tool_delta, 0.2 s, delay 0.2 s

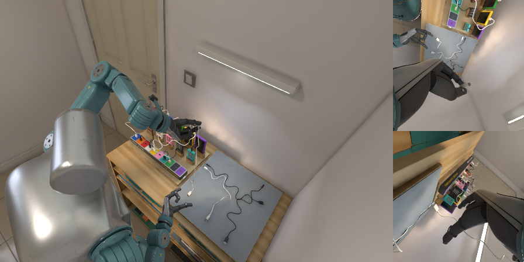R 23 916 457, 80 12 59, -59 1 81, 54, tips 15 -2 125, 15 91 125, 7 44 74. L 54 537 552, 93 0 35, -3 -100 7, 0, tips 16 -36 124, 18 -56 125, 6 -45 63. Base. Camera 1843, 6 71 70, 100 -9 0

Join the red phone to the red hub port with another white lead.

R513501510496534498486t501511500i500490500m500501499 L500477504500500500500t504476490i502522489m500500500 B500500500
